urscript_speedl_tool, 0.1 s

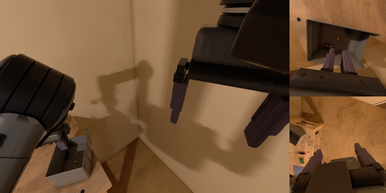R 99 135 122, 0 100 0, 92 0 -39, 94. L -382 519 331, -3 100 -1, -28 0 96, 22. Base. Camera 1577, 0 58 81, 100 0 0

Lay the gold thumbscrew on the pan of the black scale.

speedl(in_tool([0.000, 0.000, 0.000, 0.00, 0.00, 0.00]), a=5) # right
rq_move(0) # right
speedl(in_tool([-0.001, 0.002, 0.054, 0.00, 0.00, 0.00]), a=5) # left
rq_move(194) # left
set_base([0.000, 0.000, 0.00])
